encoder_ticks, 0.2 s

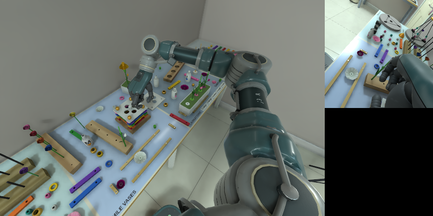R joints 87 58 -86 90 130 -88 -71, 465 -198 222, -18 2 -98, -27 96 6, 14, tips 17 26 106, 17 68 108, 6 43 74, -10 40 66, -21 39 60. Torso joints 710. Base. Head -34 49. Camera 118 -49 629, 54 -37 -75, -56 -83 0
3036,2709,1069,3068,3523,1044,1235,14,17,26,106,17,68,108,6,43,74,-10,40,66,-21,39,60,710,0,0,2048,1657,2601

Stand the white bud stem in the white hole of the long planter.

3029,2638,1070,3073,3521,1028,1207,15,17,26,106,17,67,108,6,43,74,-10,41,66,-21,39,60,709,0,0,2048,1657,2601
